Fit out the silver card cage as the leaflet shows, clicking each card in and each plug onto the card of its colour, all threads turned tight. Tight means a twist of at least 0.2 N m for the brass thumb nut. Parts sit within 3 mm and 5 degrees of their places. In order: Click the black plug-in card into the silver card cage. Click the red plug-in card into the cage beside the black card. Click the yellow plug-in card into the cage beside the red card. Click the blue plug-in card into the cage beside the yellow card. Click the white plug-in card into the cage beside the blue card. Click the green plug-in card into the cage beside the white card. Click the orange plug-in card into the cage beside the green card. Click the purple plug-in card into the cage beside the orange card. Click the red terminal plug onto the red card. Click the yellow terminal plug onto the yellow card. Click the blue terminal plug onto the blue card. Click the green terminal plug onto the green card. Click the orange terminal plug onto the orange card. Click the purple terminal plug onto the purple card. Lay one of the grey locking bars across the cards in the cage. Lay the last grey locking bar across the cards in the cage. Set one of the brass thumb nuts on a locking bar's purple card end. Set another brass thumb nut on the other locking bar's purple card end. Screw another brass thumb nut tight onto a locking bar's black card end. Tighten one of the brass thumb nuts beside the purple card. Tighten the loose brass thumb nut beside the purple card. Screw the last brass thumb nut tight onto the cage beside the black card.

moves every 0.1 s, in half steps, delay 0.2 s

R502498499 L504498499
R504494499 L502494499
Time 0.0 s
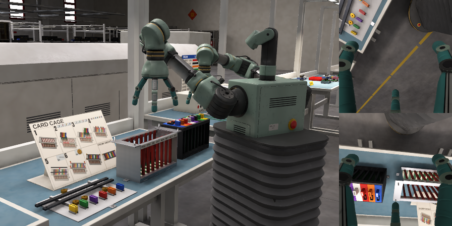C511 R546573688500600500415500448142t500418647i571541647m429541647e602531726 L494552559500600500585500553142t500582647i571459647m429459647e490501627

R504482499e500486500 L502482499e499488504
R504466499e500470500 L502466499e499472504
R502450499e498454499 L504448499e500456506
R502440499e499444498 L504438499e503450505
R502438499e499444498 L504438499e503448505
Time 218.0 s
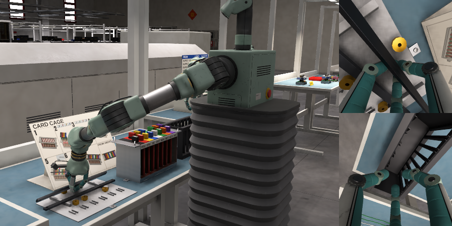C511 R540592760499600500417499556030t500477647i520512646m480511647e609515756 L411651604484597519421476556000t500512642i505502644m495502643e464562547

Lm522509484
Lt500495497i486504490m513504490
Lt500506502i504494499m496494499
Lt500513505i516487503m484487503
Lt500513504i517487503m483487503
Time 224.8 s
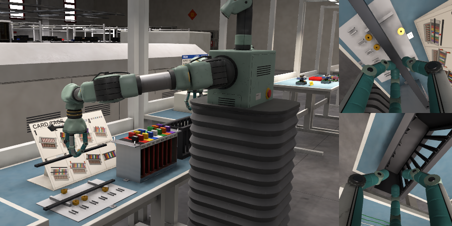C511 R540592760499600500417499556030t500477647i520512646m480511647e610515756 L413607602500600500417500556008t500522646i505496645m495496645e458536547

L562456547502500501500
L581480560
L591492569
L596496573
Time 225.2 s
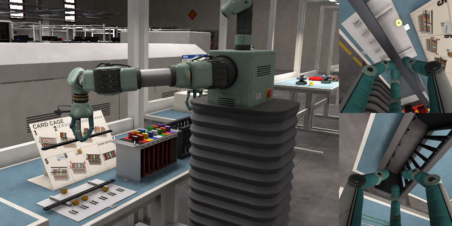C511 R540592760499600500417499556030t500477647i520512646m480511647e610515756 L425597610500600501417499556008t500522646i505496645m495496645e457531546

L596498573
L596498571502500501500e488504551
L594498570
L594496570
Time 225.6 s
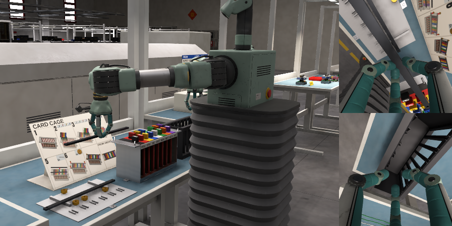C511 R540592760499600500417499556030t500477647i520512646m480511647e609515756 L442597624499600501417499556008t500522646i505496645m495496645e456533553

L594498570
L594498570502500501500
L594496572
L594498570
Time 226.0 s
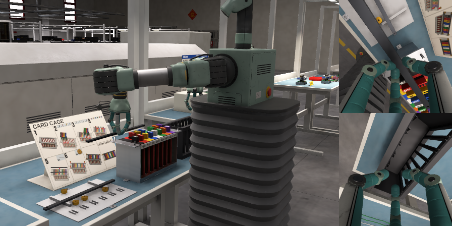C511 R540592760499600500417499556030t500477647i520512646m480511647e609515756 L460597637498600502417498556008t500522646i505496645m495496645e454534564

L594496570
L594496570
L594496570502500501500
L594498570
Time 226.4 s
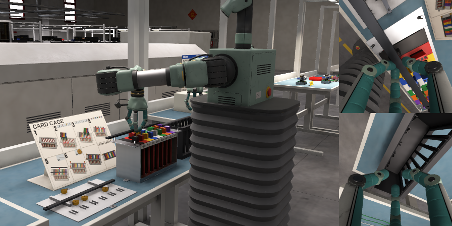C511 R540592760499600500417499556030t500477647i520512646m480511647e609515756 L477597651498600502417498556008t500522646i505496645m495496645e453537581

L592500565
L584502561
L564510545502500501500
L535524522
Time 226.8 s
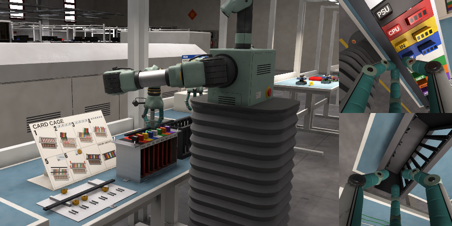C511 R540592761499600500417499557030t500477647i520512646m480511647e609515756 L493597663498600502417497556008t500522646i505496645m495496645e457539600

L511526505
L499516496500500500500
hold
hold
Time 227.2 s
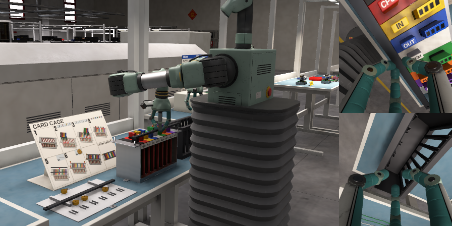C511 R540592760499600500417499556030t500477647i520512646m480511647e609515756 L496601665497600503417496556008t500522646i505496645m495496645e459542605

hold
hold
L500500494
L499502489500502500500
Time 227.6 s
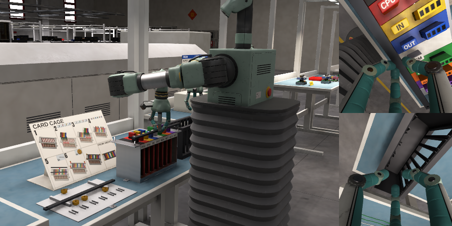C511 R540592761499600500417499556030t500477647i520512646m480511647e609515756 L496601665497600502417496556008t500522646i505496645m495496645e459542605

L499506489
L500506494
L501504496
L501502496
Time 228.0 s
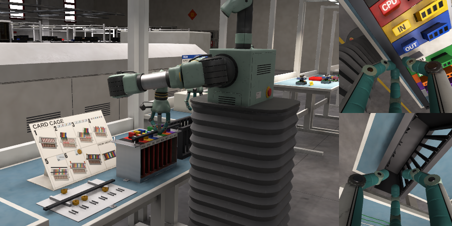C511 R540592760499600500417499557030t500477647i520512646m480511647e609515756 L495603664497600502418497557008t500522646i505496645m495496645e459543604

hold
hold
hold
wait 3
L501498496
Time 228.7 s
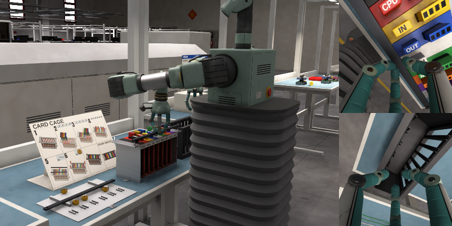C511 R540592760499600500417499556030t500477647i520512646m480511647e609515756 L495604664497600502418497557008t500522646i505496645m495496645e459544603

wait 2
L501498496499502502500
L501500496
L501502496
L501504498
L501506498
L501506498
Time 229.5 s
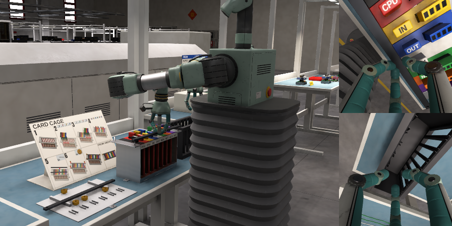C511 R540592760499600500417499556030t500477647i520512646m480511647e609515756 L495604664497600502418496558008t500522646i505496645m495496645e459544604

L501504496
hold
hold
hold
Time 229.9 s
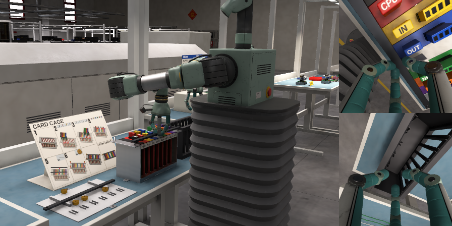C511 R540592760499600500417499556030t500477647i520512646m480511647e609515756 L495606664497600502418496558008t500522646i505496645m495496645e459545604

L501502496
L501506496
L501510496499500502500
L499508496
hold
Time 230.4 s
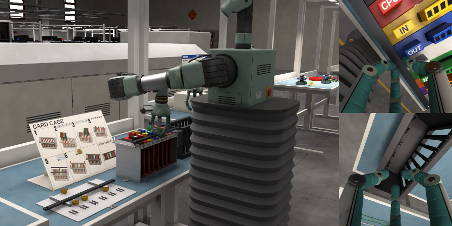C511 R540592760499600500417499556030t500477647i520512646m480511647e609515756 L496607664496600502418496558008t500522646i505496645m495496645e459546603

hold
L501498496
hold
hold
Lt500489496i488508492m512508492
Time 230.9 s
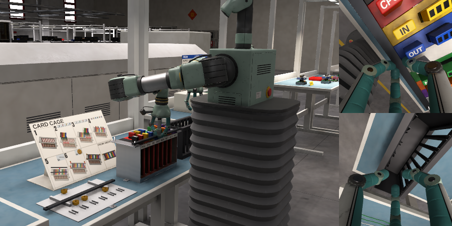C511 R540592760499600500417499556030t500477647i520512646m480511647e609515756 L495608664496600502418496558008t500522646i505496645m494496645e460546604

Lt500499500i499500500m501500500
Lt500502500i501499500m499499500
Lt500503500i502499500m498499500
L499500498t500503499i503499499m497499499
Lt500508500i510495500m490495500
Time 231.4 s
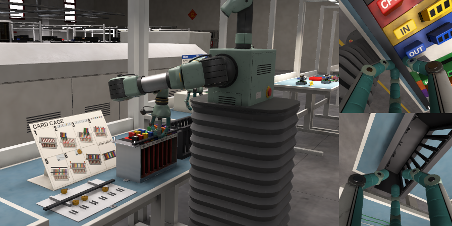C511 R540592760499600500417499556030t500477647i520512646m480511647e609515756 L496608664496600502418496558013t500525647i507494646m492494646e460546604

Lt500509500i516492500m486493501
Lt500509500i513494501
Lt500507500
Lt500502500
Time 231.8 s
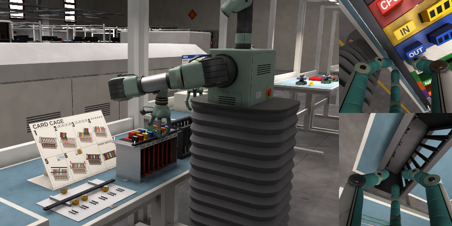C511 R540592760499600500417499556030t500477647i520512646m480511647e609515756 L495608664496600502418496558038t500534646i520488646m480488646e460546604

Lt500496500
Lt500493500
Lt500493500
Lt500495500
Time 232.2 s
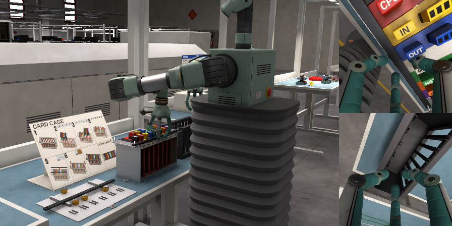C511 R540592760499600500417499556030t500477647i520512646m480511647e609515756 L495608664496600502418496558039t500532646i522487646m478487647e460546604

hold
hold
L501478496
L501444496
L489424488500496500500
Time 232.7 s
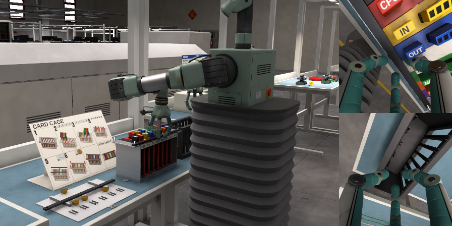C511 R540592760499600500417499556030t500477647i520512646m480511647e609515756 L495608664496600502418496558037t500528646i522487646m478487647e459545604

L467434470501490498500t500498500
L440460448501482498500
L420482432501474498500
L407494424500472500500
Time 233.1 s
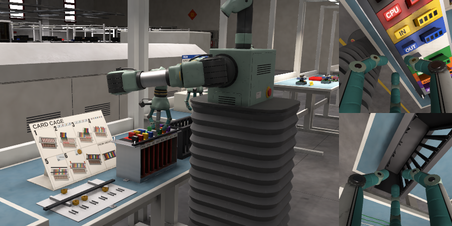C511 R541592761499600500417499556030t500477647i520512646m480511647e609515756 L492597661496600501416496554036t500527646i522487646m478487647e456538598

L404498421500470500500
L404498421500470500500
L404496421500470500500
L404496421498470499500
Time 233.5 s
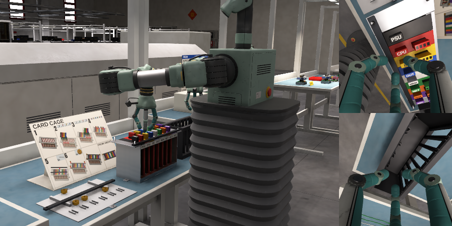C511 R540592760499600500417499556030t500477647i520512646m480511647e609515756 L472596646497600501407497536035t500526646i522487646m478487647e453537578

L404498421498470499500
L406500421500470500500
L408504422500470500500
L414512424500470500500
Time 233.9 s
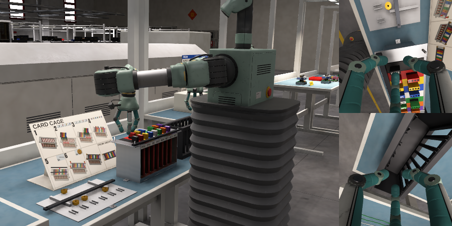C511 R540592760499600500417499557030t500477647i520512646m480511647e609515756 L457595633497600500402497520035t500526646i522487646m478487647e454535561

L419524425500470500500
L426538429500470500500
L432550431500470500500
L439564435500470500500
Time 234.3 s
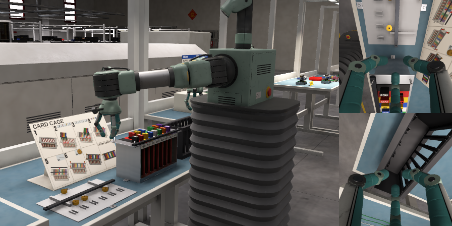C511 R540592760499600500417499556030t500477647i520512646m480511647e609515756 L439600618498600500400498498035t500526646i522487646m478487647e457536549

L448576435500470500500
L455586439500470500500
L457594440500470500500
L458596442500470500500
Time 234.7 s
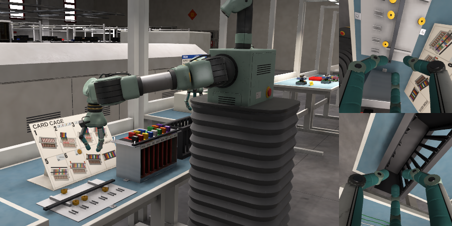C511 R540592760499600500417499556030t500477647i520512646m480511647e609515756 L428614607499600499402499479035t500526646i522487646m478487647e460543544

L460598443500470500500
L466594451500474500500
L477588462500482500500
L488566478499490502500
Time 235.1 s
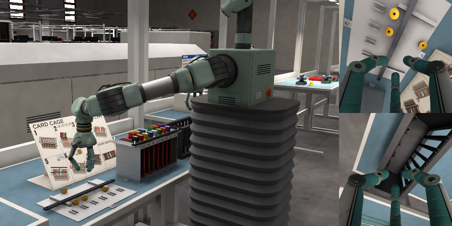C511 R540592760499600500417499556030t500477647i520512646m480511647e609515756 L420632596500600499408500461035t500526646i522487646m478487647e462551544

L496534491
hold
hold
hold
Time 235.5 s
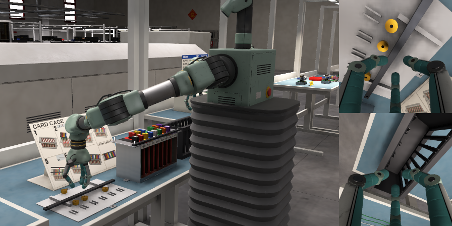C511 R540592760499600500417499556030t500477647i520512646m480511647e609515756 L418641594500600499410500456035t500526646i522487646m478487647e463556545

hold
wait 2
L501498502
hold
hold
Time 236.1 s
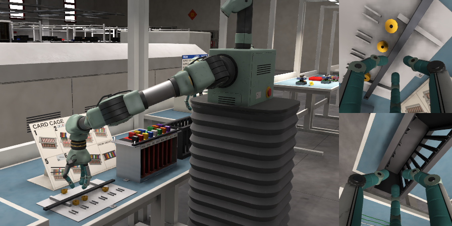C511 R540592760499600500417499556030t500477647i520512646m480511647e609515756 L418641594500600499410499457035t500526646i522487646m478487647e463556545

hold
L509504505502500499500
L512514508504502499500
L513526506
L508530502
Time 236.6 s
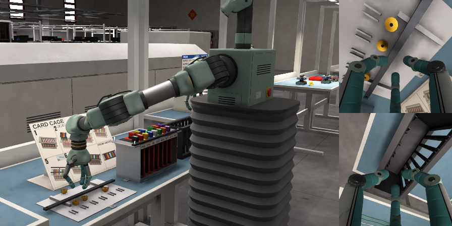C511 R540592760499600500417499556030t500477647i520512646m480511647e609515756 L419642595500600500410500457035t500526646i522487646m478487647e463557546

L504528501
L502522499
L500514500
L501508498
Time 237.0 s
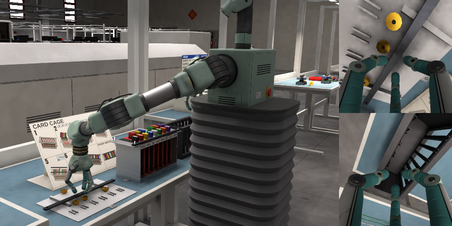C511 R540592760499600500417499556030t500477647i520512646m480511647e609515756 L420648595500600501410501457035t500526646i522487646m478487647e464560547

hold
L502500499
hold
hold
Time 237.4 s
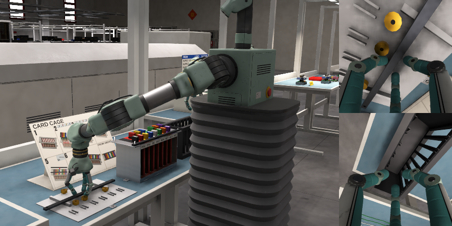C511 R540592760499600500417499556030t500477647i520512646m480511647e609515756 L420650595500600501410500457035t500526646i522487646m478487647e464561548

hold
Lt500496500i496502500m504503500
hold
Lt500496500i496503500m504503500
Lt500496500i501500500m505502500
Lt500496500i501499500m505502500
Lt500496500m505502500
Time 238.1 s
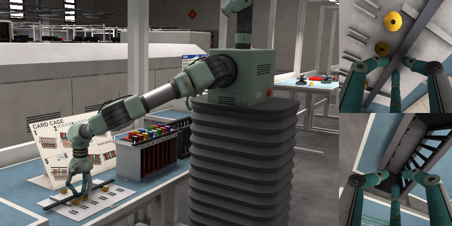C511 R540592760499600500417499556030t500477647i520512646m480511647e609515756 L420650595500600501410500457026t500521646i519489647m482490647e464561548

Lt500496500m505503500
Lt500496500m505503500
Lt500496501m505503500
Lt500496500m506503499
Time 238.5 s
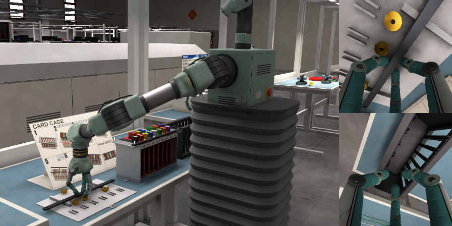C511 R540592760499600500417499556030t500477647i520512646m480511647e609515756 L420650595500600501410500457020t500516646i520488647m487493647e464561548

Lt500495500m506503499
Lt500494500m506503500
Lt500495500m501500500
Lt500494499
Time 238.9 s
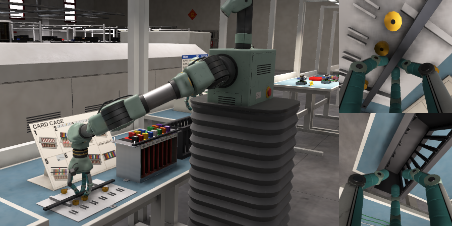C511 R540592760499600500417499556030t500477647i520512646m480511647e609515756 L420650595500600501410500457014t500511647i521487647m492496647e464561548

Lt500496498i494504498m507503496
Lt500489493i484510492m518510489
Lt500482488i475516485m526515481
Lt500480487i472517483m527515479
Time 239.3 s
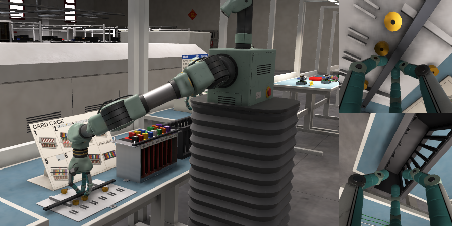C511 R540592760499600500417499556030t500477647i520512646m480511647e609515756 L420650595500600501410500457009t500507646i521488647m494497646e464561548

hold
hold
L502484499
L502464499
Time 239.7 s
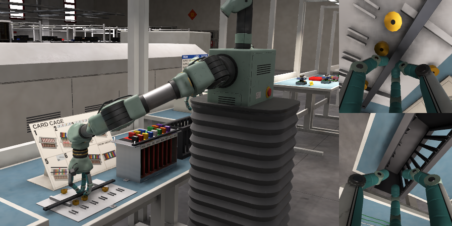C511 R540592760499600500417499556030t500477647i520512646m480511647e609515756 L420650595500600501410500457007t500507646i520489646m495498646e464561548

L502436499
L502408501
L500388500
L502382501
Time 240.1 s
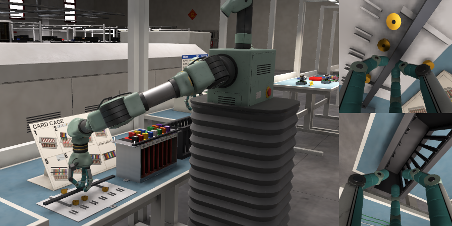C511 R540592760499600500417499556030t500477647i520512646m480511647e609515756 L420637595500600501410500457007t500507646i520489646m495498646e463556544

L502382499
L502382499
L502382499
L502382501
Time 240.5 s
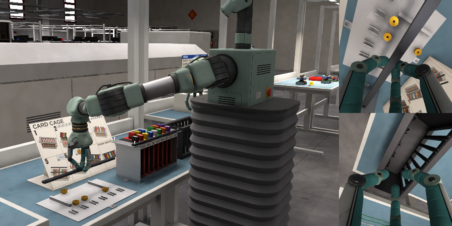C511 R540592760499600500417499557030t500477647i520512646m480511647e609515756 L420619595500600501410500457007t500507646i520489646m495498646e462545539

L507396510
L518418530
L534448557
L546474581501500498500
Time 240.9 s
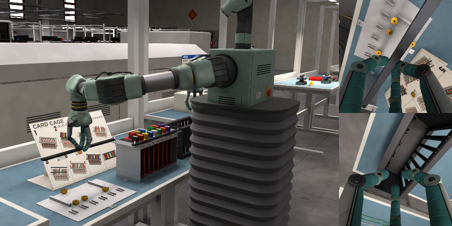C511 R540592760499600500417499556030t500477647i520512646m480511647e609515756 L421600597500600501410500457007t500507646i520489646m495498646e461536538

L551490598499500498500
L555496601
L557496601
L557498601
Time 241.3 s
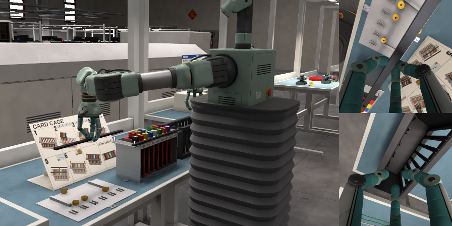C511 R540592760499600500417499556030t500477647i520512646m480511647e609515756 L431597616501600500410501457007t500507646i520489646m495498646e457537548

L557498601501500498500
L557496601
L555496599
L555496599
